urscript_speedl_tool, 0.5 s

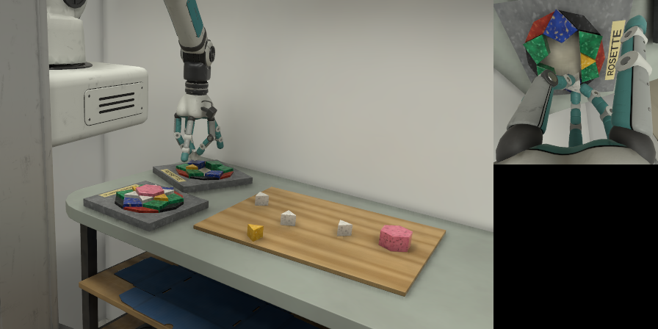R -117 340 1319, 0 100 0, -90 0 44, 15, tips 0 -15 145, 100 -32 140, 9 11 146, -10 13 146, -89 -29 145. Base. Camera 416, 2 27 96, 100 -7 0

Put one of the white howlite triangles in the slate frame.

speedl(in_tool([0.002, -0.003, 0.035, 0.00, 0.00, 0.00]), a=5)
rq_move(255)
set_thumb([0.000, 0.000, 0.000])
set_index([0.000, 0.000, 0.000])
set_middle([0.000, 0.000, 0.000])
set_ring([0.000, 0.000, 0.000])
set_little([0.000, 0.000, 0.000])
set_base([0.000, 0.000, 0.000])
